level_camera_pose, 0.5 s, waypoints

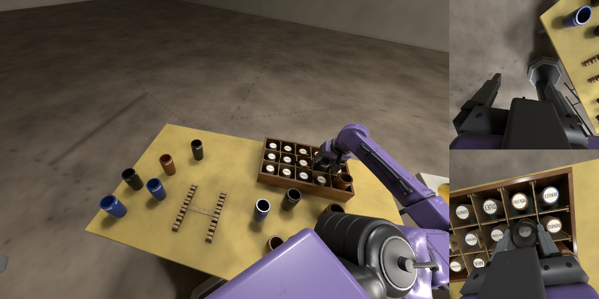R 433 591 455, 7 96 27, 96 0 -27, 53. L -489 400 27, 0 100 0, 87 0 48, 94. Base. Head -29 49. Camera 702, 0 75 66, 100 0 0
R608648364507596527596500473053 L378600257500600500587500548094 B500500500 E500500

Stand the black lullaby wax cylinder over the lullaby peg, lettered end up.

R608648364507596527596500473075
